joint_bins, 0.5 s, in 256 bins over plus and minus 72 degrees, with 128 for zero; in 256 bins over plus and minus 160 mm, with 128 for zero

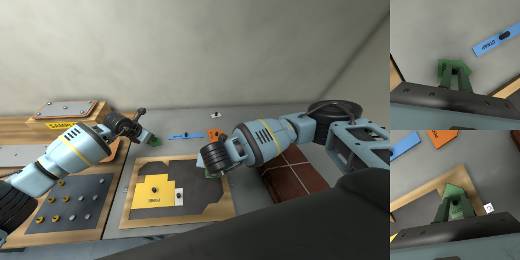R joints 100 35 -103 126 -131 91 120, 413 -150 34, 34 -16 -93, -41 -91 0, 27. L joints 85 25 -71 77 -115 60 -2, 626 79 26, 32 -38 -87, -76 -64 0, 16. Torso joints 433. Base. Head -14 48. Camera 176 -19 541, 65 -16 -74, -24 -97 0

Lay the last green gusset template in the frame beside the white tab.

131 129 131 130 133 130 126 62 130 130 129 134 127 132 133 0 128 128 128 128 128 128
